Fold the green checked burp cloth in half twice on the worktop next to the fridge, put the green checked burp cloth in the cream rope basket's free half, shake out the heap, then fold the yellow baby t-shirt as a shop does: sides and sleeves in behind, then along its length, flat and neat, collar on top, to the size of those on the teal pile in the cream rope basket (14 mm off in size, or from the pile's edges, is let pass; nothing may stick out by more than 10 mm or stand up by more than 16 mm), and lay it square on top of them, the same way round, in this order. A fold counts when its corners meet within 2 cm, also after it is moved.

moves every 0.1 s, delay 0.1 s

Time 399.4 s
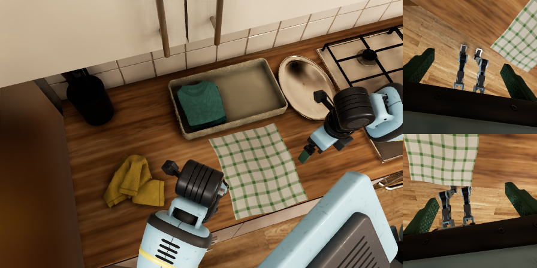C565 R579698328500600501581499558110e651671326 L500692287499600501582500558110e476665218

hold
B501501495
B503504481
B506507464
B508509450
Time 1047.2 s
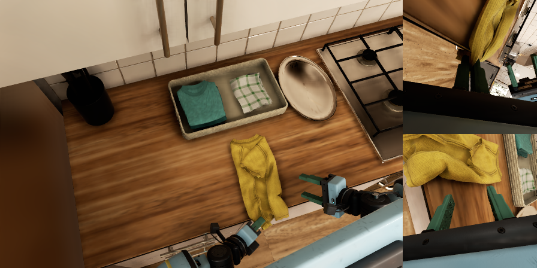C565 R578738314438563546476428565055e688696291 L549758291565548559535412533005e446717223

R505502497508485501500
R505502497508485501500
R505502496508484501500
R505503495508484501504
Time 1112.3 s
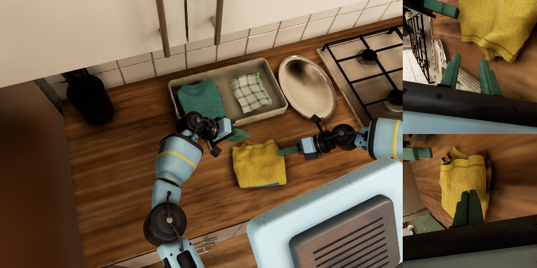C565 R566750345422562501559573534000e665674313 L538744358582557507442582500031e477704279

R505490504514490499500 L499500499499500508503
R506492505514490499500 L500499499499500507500
R506493506514490499500 L501498499499500507500
R506494506514490498500 L501497500500501507500
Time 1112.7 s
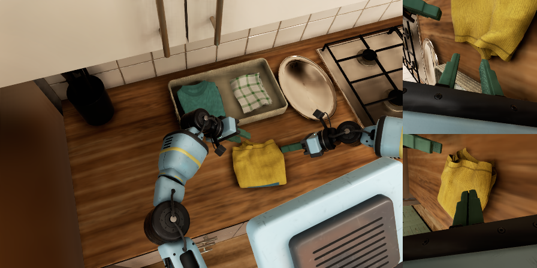C565 R568745347422563503553563557000e668672311 L538743357574567506433574499034e479699279

R506495506514490498500 L501496500499501507503
R505495507514490498500 L500497500499500507500
R505496507514490499500e508506500 L501497499499500507500
R505497506514490499500e510510501 L501497499499500507500
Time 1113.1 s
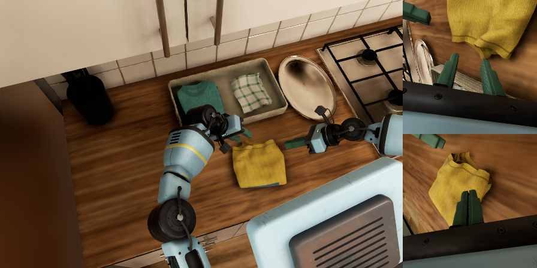C565 R571743349423564504545549574000e670672310 L538742357567574505426567499037e482695280

R505498506514490498500e510511501 L501498500499500507504
R504497505514489498500e508510501 L502499500500500507500
R503498504513489498500e508510501 L501500499500500507500
R503498504513489498500e507511502 L501501498499500507500
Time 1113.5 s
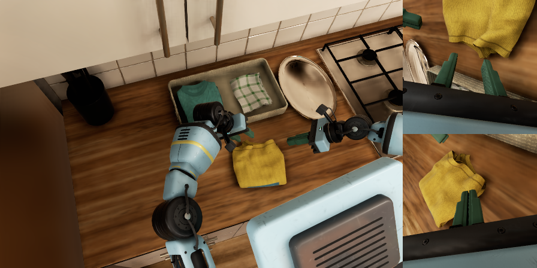C565 R573742352424565506531528591000e674677310 L539741357558582504418558498041e486691280

R503499504512489498500e507511502 L502501498499500506500
R503499504512488497500e506513503 L501501499499500506500
R503499504512488497500e506514503 L501501499500500507504
R503499503512488497500e505514503 L502501498500500507500
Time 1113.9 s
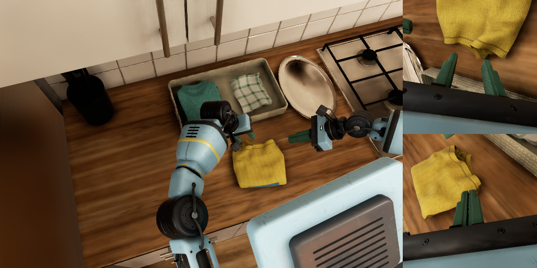C565 R574741354426567505515509599000e677682311 L539742356550587503413550498041e489688281

R503499503513488497500 L502501497499501506505
R503499503513488497500e504511502 L502501497499501506500
R502499503512488497500e504514503 L502500498500500506500
R502500503512489497500 L502501498500500506500
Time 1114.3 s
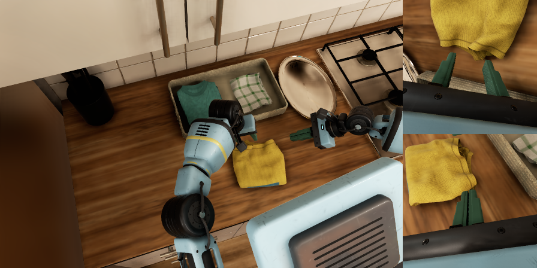C565 R575740355427569505499491600000e679687312 L540742355542591502409542498046e492685281

R502500504512489497500 L502501498499500506503
R502500503512488497500 L502500498499500507500
R502499502512488498500 L501500498500500507500
R501500502512488498500 L501501498500500506500
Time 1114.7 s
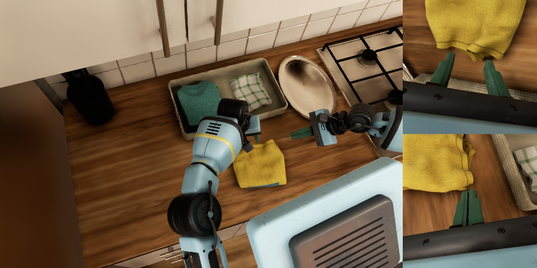C565 R576740357430571505478471593000e680690313 L541742354532595502405532498049e496682281

R500500503512488497500 L501501498499500506500
R500501502512488497500 L501501498499500506500e505500500
R501500502512487497500 L502501498500500505503
R501500502511487497500 L502501498500500504500
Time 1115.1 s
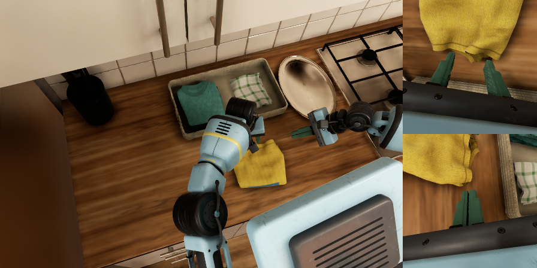C565 R577741358432573506460456581000e679691314 L542743353523597501403523497051e499681282

R500500502511487497500 L502501498500500505500
R500501502511487497500 L501502498500499505500
R501501502511487497500 L501501499500499505500
R500501502511487498500 L501501499499500505500
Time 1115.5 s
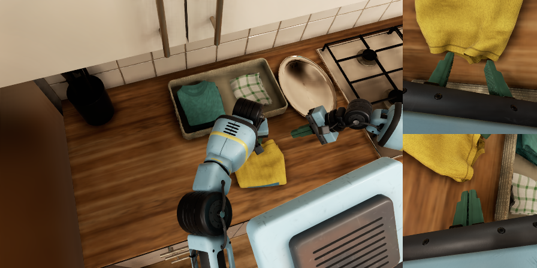C565 R577741359434575505443446562000e678692314 L542743352516599501401516496052e502679282

R500501501511487498500 L502502498499500505500e505503502
R501501501511487497500 L501503498500500504500
R500500502511487497500 L501503498500500504500
R500501502511487497500 L501502499500499505500e506501502
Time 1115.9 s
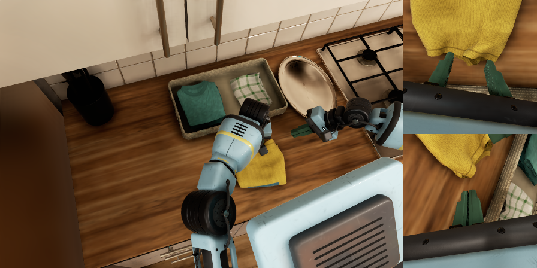C565 R577741359436577505431440540000e678694315 L543744352509600501400509496052e504680282

R500502501510487497500 L501502499500499505500
R500501501510488498500 L501502499500500504500
R500501501509490498500 L500502498499500504500
R500500501506493498500 L500502499
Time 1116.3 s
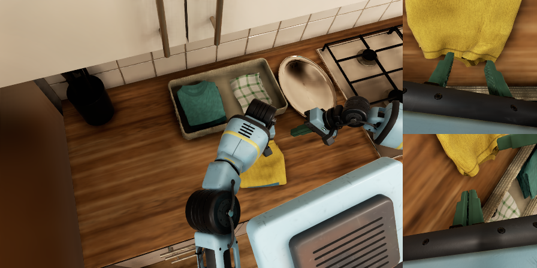C565 R577741360438578505424438518000e677694316 L543745351503600501400503496052e507680283

R500500501504495499500 L501501500500500502500
R500501501502497500500 L500501500
hold
hold
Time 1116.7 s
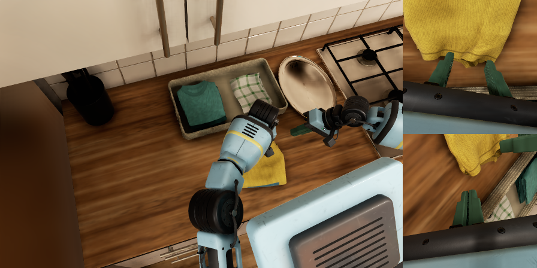C565 R577742360439579505421439507000e676695316 L543746351500600500400500496052e508680283

hold
L501502500
L502506500
L503510500
L503512501
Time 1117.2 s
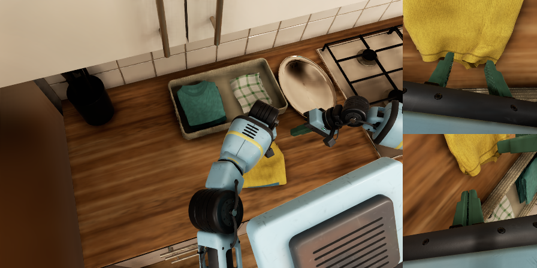C565 R577742360439579505422439508000e676695316 L544747351500600500400500496052e508680283

L503512501
L502512500
L501511500
L500510500
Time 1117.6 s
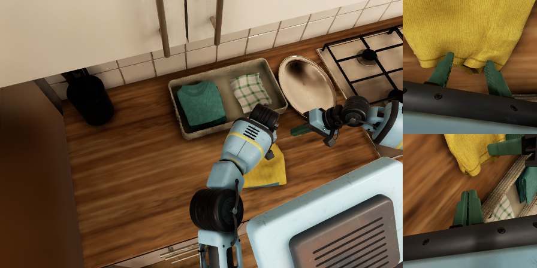C565 R577742360439579505422439508000e676695316 L545753351500600500400500495052e509683284

L500508500
L500505500
L500502500
hold
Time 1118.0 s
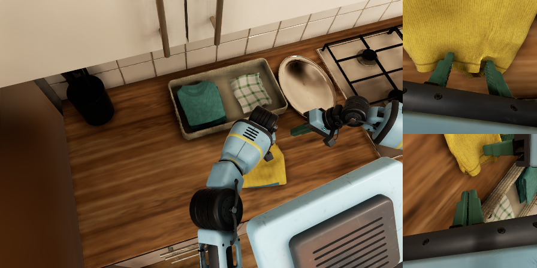C565 R577742360439579505422439508000e676695316 L545756351500600500400500496052e509684285

L500500500500500499492
hold
L500500500500500500497
hold
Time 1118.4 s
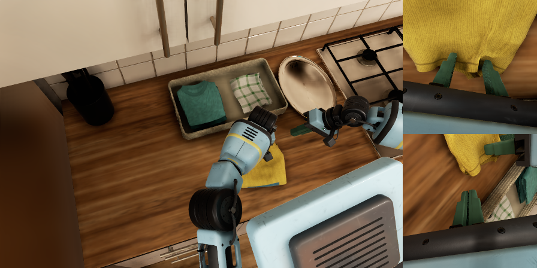C565 R577742360439579505422439508000e676695316 L545756351501600500400501496042e508685285

L500500500500500500492
hold
L500500500500500500492
hold
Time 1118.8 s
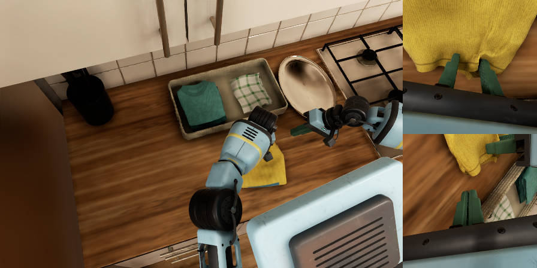C565 R577742360439579505422439508000e676695316 L545756351500600500400500496027e508685285

L500500500500500500492
hold
L500500500500500500492
hold
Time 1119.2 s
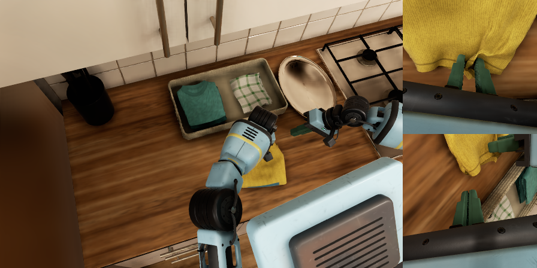C565 R577742360439579505422439508000e676695316 L545756351500600500400500496011e508685285

hold
hold
L500500500500500500496
hold
L500500500500500500497
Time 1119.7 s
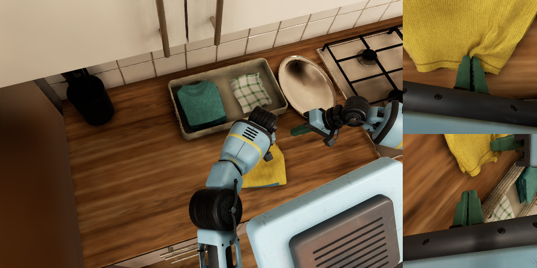C565 R577742360439579505422439508000e676695316 L545756351500600500400500496003e508685285

hold
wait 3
L500499500
L500497500
L501494499
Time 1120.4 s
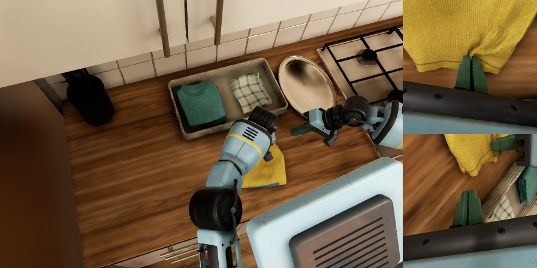C565 R577742360439579505422439508000e676695316 L545755351500600500400500496002e508684285

L501493499
L500493499
L500493499
L500493499
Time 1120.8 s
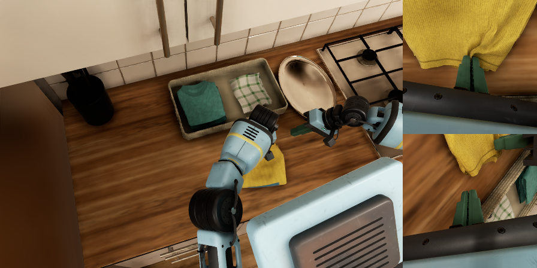C565 R577742360439579505422438508000e676695316 L545752351500600500400500496002e508683284

L500494500
L500496500
L500498500
L500499500
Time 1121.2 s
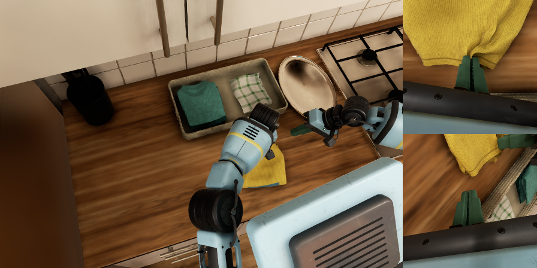C565 R577742360439579505422439508000e676695316 L545750350500600500400500496002e508682284

L500499500
hold
hold
L500497499503499500500
L501494498506499501500
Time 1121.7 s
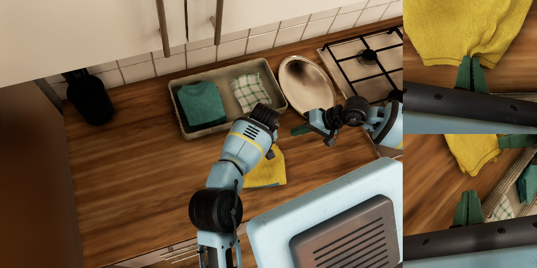C565 R577742360439579505422439508000e676695316 L545750350500600500400500496002e508682284

L501490497508499501500e487487492
L503489496510499501500e486485490
R500500500 L502488495511499501500e485483488
L503488494511499501500e484486488
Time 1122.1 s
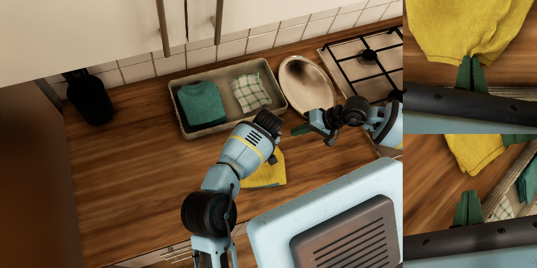C565 R577742360439579505422438508000e676695316 L546746349499599512400500494002e504676280

L503488494511499500500e484489489
L502489494511500500500e485491490
L502490493510500501500e487492491
L502490492510499501500e488493492
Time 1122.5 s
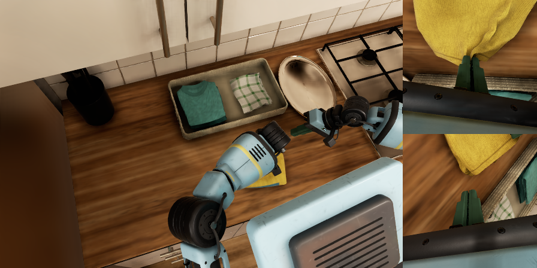C565 R577742360439579505422439508000e676695316 L547742347498596527400500493002e497670275

L503490492511499501500e488495492
L502490492510499501500e488497493
L502491493509499501500e491497494
L502492494508499501500e494496495
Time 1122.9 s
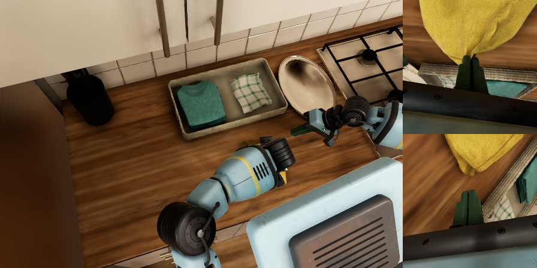C565 R577742360439579505422439508000e676695316 L548737343497591542400500492002e492668272

L502495495506500501500e495498496
L501496496504500500500e495500498
L500499498502500500500e497501500
Le499501500
